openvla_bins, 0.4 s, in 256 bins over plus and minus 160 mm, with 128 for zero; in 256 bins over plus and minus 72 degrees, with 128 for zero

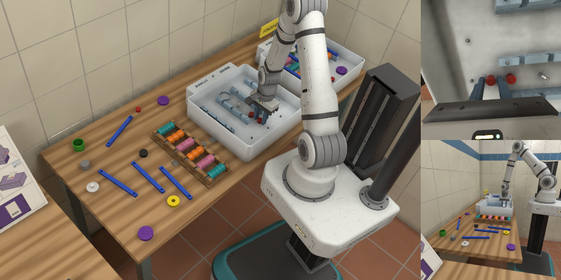R 197 -83 1696, -7 66 75, -70 -57 44, 29. Base. Camera 1255, 7 -66 -75

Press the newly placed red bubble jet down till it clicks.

129 122 121 128 128 128 67 128 128 128
